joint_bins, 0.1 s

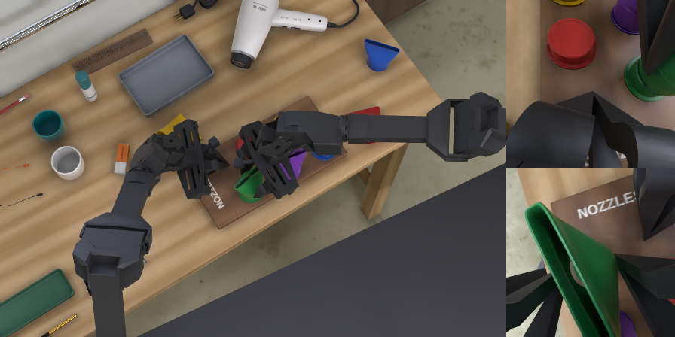R joints 59 55 46 14 63 141, 351 95 56, -3 36 -93, 100 6 -1, 48. L joints 30 35 97 49 48 72, 419 129 26, -12 -57 -81, -97 23 -2, 0. Camera -127 276 1596, 31 -12 -94, -43 -90 -3

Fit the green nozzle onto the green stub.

128 128 128 128 128 130 147 128 128 128 128 128 128 0
